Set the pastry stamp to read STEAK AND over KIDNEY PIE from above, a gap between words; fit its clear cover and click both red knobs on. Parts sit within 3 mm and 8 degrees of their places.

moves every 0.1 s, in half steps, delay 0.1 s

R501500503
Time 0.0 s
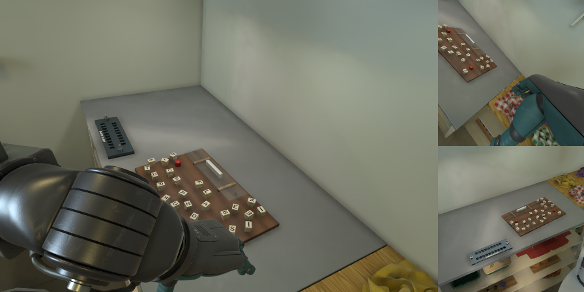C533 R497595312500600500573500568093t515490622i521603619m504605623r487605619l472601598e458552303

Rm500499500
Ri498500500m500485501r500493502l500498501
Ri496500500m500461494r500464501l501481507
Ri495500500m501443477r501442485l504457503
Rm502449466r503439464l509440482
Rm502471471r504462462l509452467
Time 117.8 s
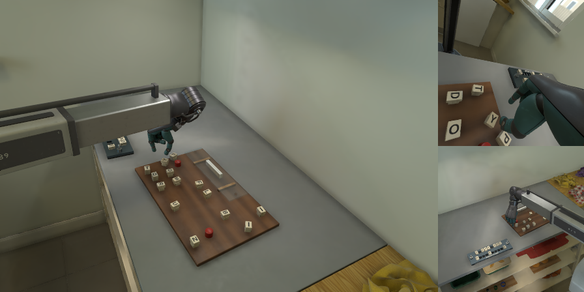C533 R457649470500600500405500530014t515524622i515570623m506536587r492532578l481532570e465598450

R503500497 B499479500
B499485500
hold
hold
hold
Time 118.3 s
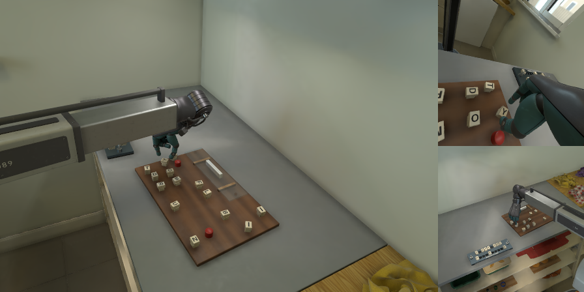C533 R461649465500600500405500530014t515524622i515570623m506536587r492532578l481532570e469598445

hold
hold
R503510497500498500500
R503520497
R505526498500498500500
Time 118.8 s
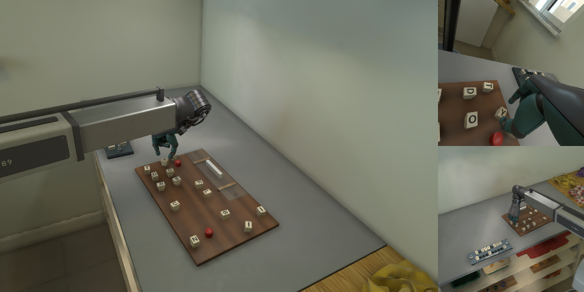C533 R461649465500600500404500529014t515524622i515570623m506536587r492532578l481532570e469598445

R503524499
R501518498
hold
hold
hold
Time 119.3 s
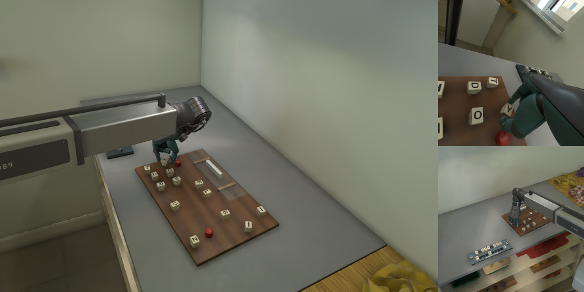C533 R461654465500600500404500529014t515524622i515570623m506536587r492532578l481532570e470603445

Rt500504500i500498500
Rt500506500i500496500
Rt500506500
Rt500505500i501496500
Rt500505500i501495500
Rt500502499i500498500
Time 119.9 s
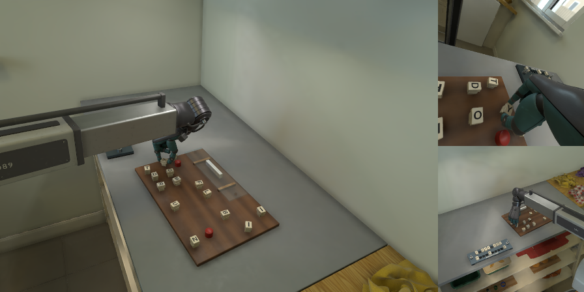C533 R461654465500600500404500529006t515531623i516566623m506536587r492532578l481532570e470603445

Rt500507497i500493499m500499498r500499499l501500499
R502500501t501513495i501488498m500498496r500499496l502499496
Rt501516494i502485496m500498496
Rt502515495i502486497m500498496r500499496l502499496
R500490500500502500500t502516494i503484496m501498496r500499496l502499496
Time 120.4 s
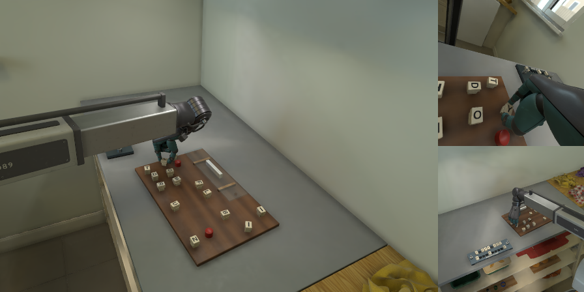C533 R461654465500600500404500529003t515532622i515565623m506535583r492531575l483531567e470603445

R497474501500504500500t502516495m501499496r500499496l501499496
R484466510503518499500i502484496m500499496r500499496l501499496
R463470523505542498500m500499496r500499496l501500497
R445478534505560498500m500499496r500499496l501500497
R438490540503568499500m500499496r500499496
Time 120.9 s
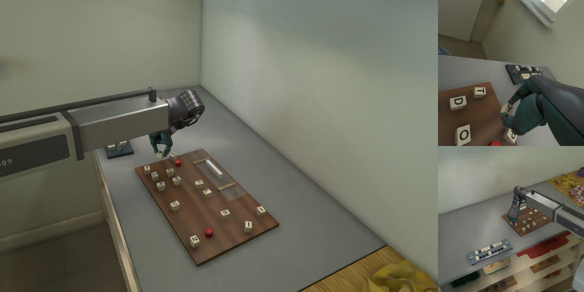C533 R456648468502600502412501548002t515532622i515564622m507533577r492529570l484530560e465598442

R434498543503572499500m500499496r500499496l500500498
R434500543502574501500
R434500543502572501500m500500497r500500497l500501499
R436500544502572501500
R436500544502572501500
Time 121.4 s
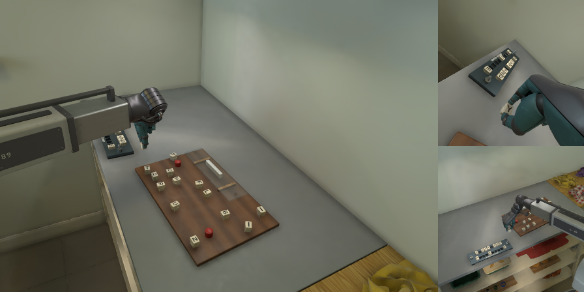C533 R439647480503600500459501591002t515532622i515564622m507532572r492528566l483530557e439596437

R434500543502572501500m500501498r500501497
R434500545502574501500
R434500545502574501500
R436500544502572501500
R436500544503572499500
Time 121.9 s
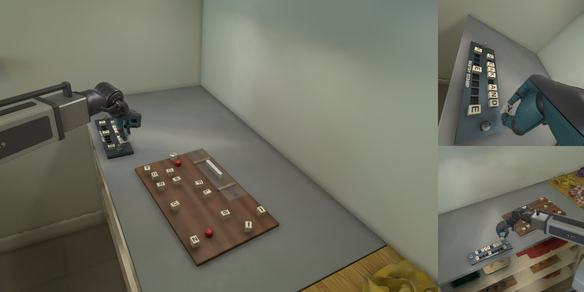C533 R422647491501600499524500597002t515532622i515564622m507533570r493529564l483531557e409596441

R436500544501572498500
R435500545502572501500
R439500543502570501500
R446502537502564501500
R458508529502550501500
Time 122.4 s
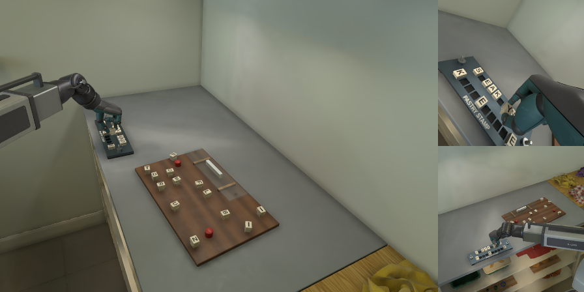C533 R403648503500600500581500559002t515532622i515564622m507533570r493529564l483531557e378597459

R474516519500532500500
R487516509500518500500
hold
hold
hold
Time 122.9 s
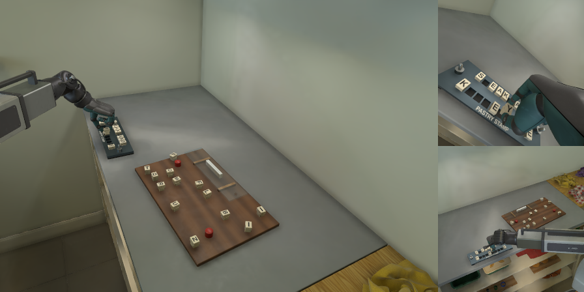C533 R399650506501600501589499545002t515532622i515564622m507533570r493529564l483531557e372599465

R502502501500500500500
R500508500501502498500
R498512499
R500512500501500498500
R503510499
R503510499
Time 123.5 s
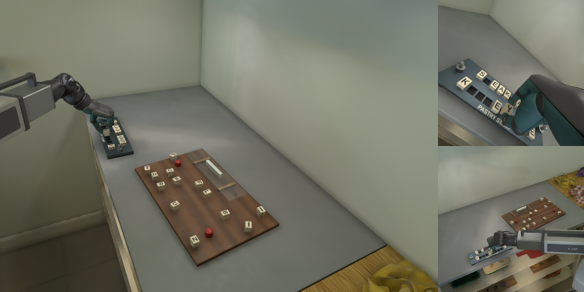C533 R399652506502600501589498545002t515532622i515564622m507533570r493529564l483531557e371601465

R503512499
R502512501t503516494
R503512499
R503510499
R503508499
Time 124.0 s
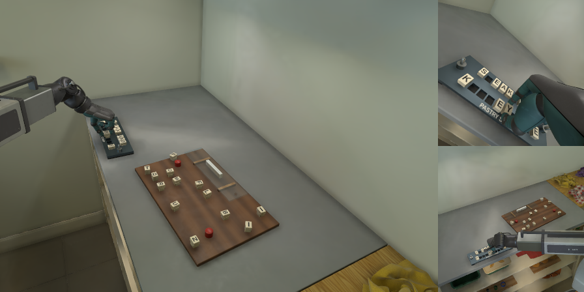C533 R399655506502600501589498545002t516532622i515564622m507533570r493529564l483531557e371604465

hold
hold
hold
Rt501511497i502489498
Rt500503499i500497499r500500499l500500501
Rt500499500i500499500r500500501l499500500
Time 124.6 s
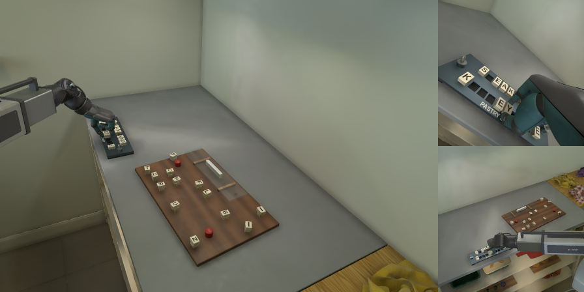C533 R399656506502600501589498545002t516532622i516565623m507533570r493529564l483531557e371604465

Ri500501500r499500500l501500500
Rt500499500r500500499l501500500
Rt500499500i500501500r500500499
Rt500496500i500503500
Rt500495500i500504500
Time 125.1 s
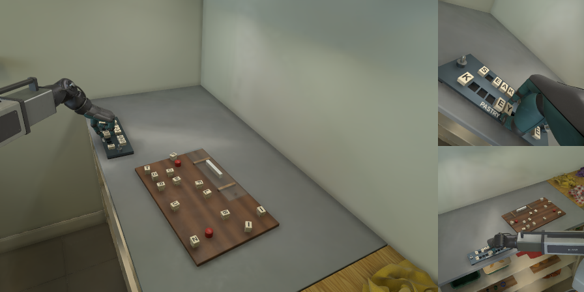C533 R399656506502600501589498545005t516530622i515567623m507533570r493529564l483531556e371604465

Rt500494500
Ri500501500
Ri500499499
hold
R502496501m500500506r500500503l500499505
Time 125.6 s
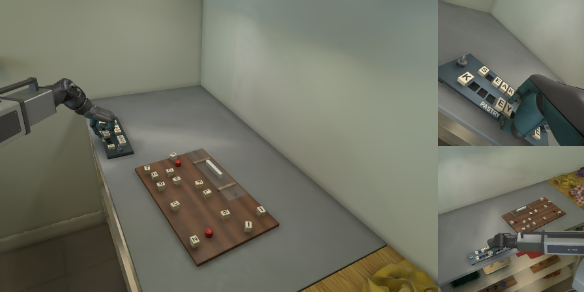C533 R399656506502600501589498545012t516524622i516569622m507533570r493529564l483531556e371605465

R503478497t499500500i499501500m500501506r499501510l500500508
R512462488500492500500m500502508l500500506
R541456457499468502500m500501505l499502508
R571460427499446502500i500501500m499500507r499502505l499502507
R588476408499432502500m499501506r500501503
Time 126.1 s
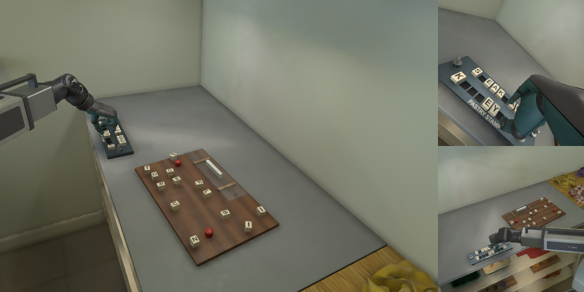C533 R404649500501600501582498558013t515524622i515570622m507534579r492530574l482531566e375599459

R596490399500426500500m499502507r500501502
R601496399500424500500m500501503r500500501l500501502
R599498398500424500500m500501503
R598500400497422501500m500501501
R595500402498424499500
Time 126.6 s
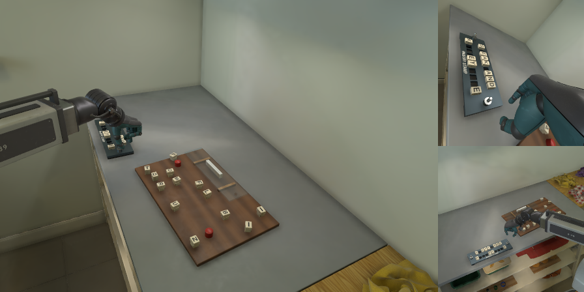C533 R429647474500600501528499596014t515524622i515571622m506535586r491531578l482533570e407596428

R587500410500430500500
R576502420499438502500
R554510443497456501500
R532514468497472501500
R514510489
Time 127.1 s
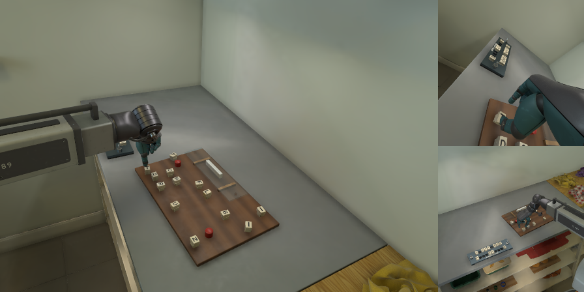C533 R448648453500600501475499597014t515524622i515571622m506536586r491531578l482533570e439597412

R505504498
hold
R500502500498500499500
hold
hold
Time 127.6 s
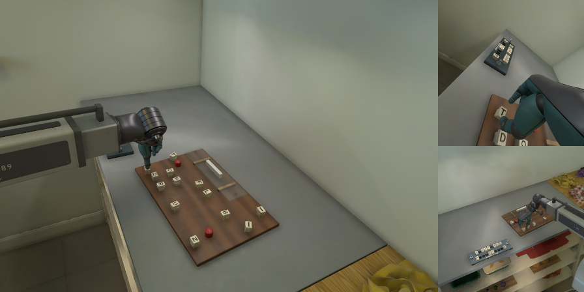C533 R449649453500600500473500596014t515524622i515571622m506536586r491531578l482533570e440597412

R502510501500498500500
R502522501500496500500
R502528501
R502526501
R500516500
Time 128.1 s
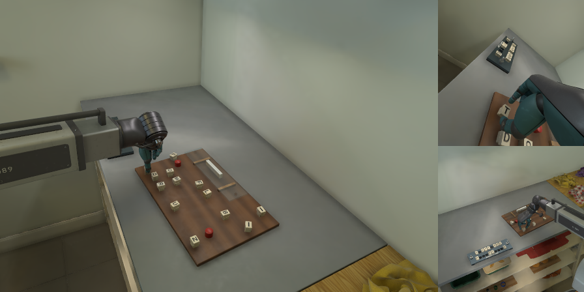C533 R449654453500600500472500596014t515524622i515571622m506536586r491531578l482533570e440602412

hold
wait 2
Rt500503500i500501500
Rt500504500i500499500
Rt500504500
Rt500504500
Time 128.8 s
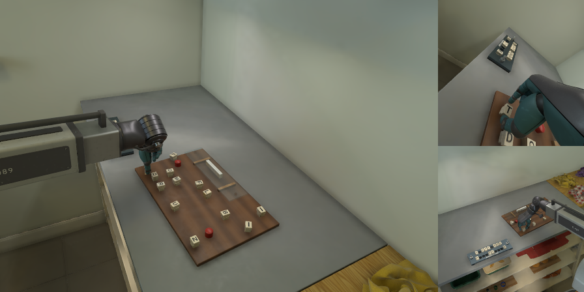C533 R448654453500600500472500596011t515528622i515571622m506536586r491531578l482533570e440602412

Rt500503500
Rt500503500
Rt500503500i500505500
Rt500503500
Rt500503500
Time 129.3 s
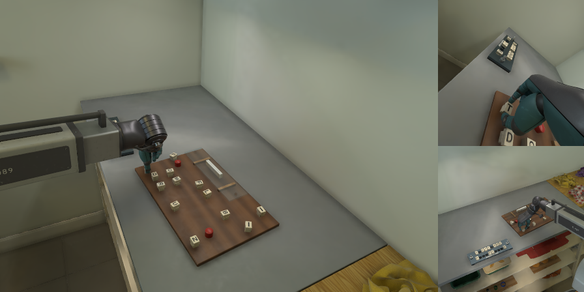C533 R448654453500600500472500596008t516532622i515572622m506536587r491531578l482533570e440602412

Rt500503500i500503500
Rt500503500
Rt499503500
hold
Rt500502500
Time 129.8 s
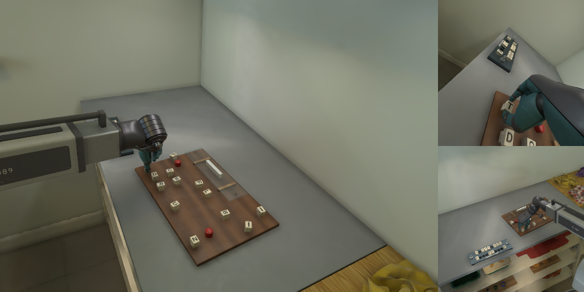C533 R448654453500600500472500596005t515536622i515576623m506536587r491531578l482533570e440602412

Rt500502500
hold
Rt500502500
Rt500502500
Rt500502500
Rt500503500
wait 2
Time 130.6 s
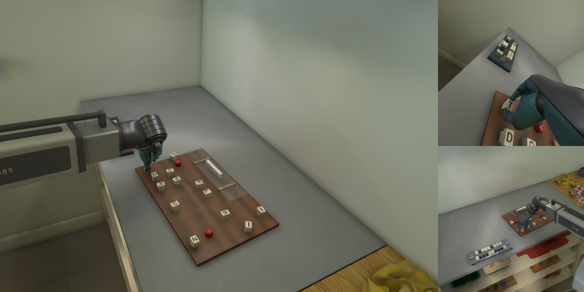C533 R448654453500600500472500596002t515540622i515577623m506536587r491531578l482533570e440602412

Rt500503500
hold
Rt500504500
Rt500503498i500496500r500500499l501500500
Rt501509496i501490500m500498496r500499497l501499498
Rt501514493i501484499r500499496l501499496
R501490503t501514493m500498496r500499496l502499496
R499474506500504500500t501515493i501485498m500498496r500499496l502500496
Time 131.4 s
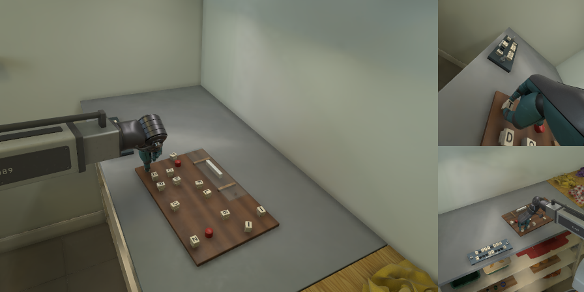C533 R448654453500600500472500596000t516541622i515574623m506536585r491530576l482532567e440602412

R481466531500516500500m500498496r500499496l502500496
R458470569500536500500t501515494m501498496r500499496l501499496
R437480599500554500500m501498496r500499496l500499496
R429492613500560500500m500499496r500499496l500499496
R427498616501562498500m500499496r500499496
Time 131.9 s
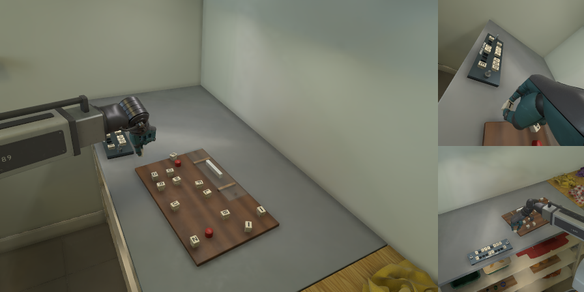C533 R438648469500600499500501600000t516540622i515573623m507535581r492529570l483531561e428597421

R426500620503564499500m500499496r500499496l500500498
R424498619503564499500m500499496r500500496l500501498
R424500619503564499500m500499496
R426500620503564499500
R427500618503562499500m500499496r500501497
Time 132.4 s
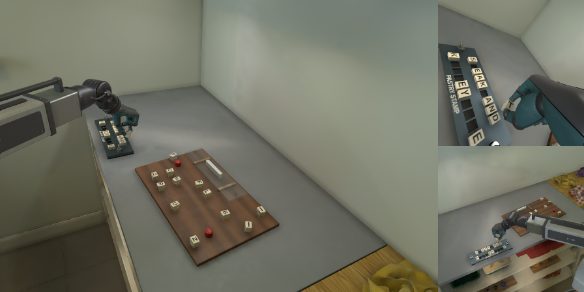C533 R417648503500600499560501580000t515541622i515573623m507534576r492528566l483531557e394596456

R431500614501560498500
R435502604501556498500m500499496
R449508582503544499500m500499496
R468516551502528501500
R487514525502516501500
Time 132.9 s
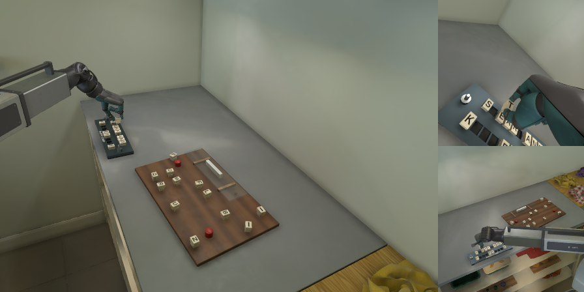C533 R402649526501600500587499549000t515541622i515573623m507533571r492529564l483531556e376597482

R496506509
hold
hold
hold
hold
R494502495502498495500
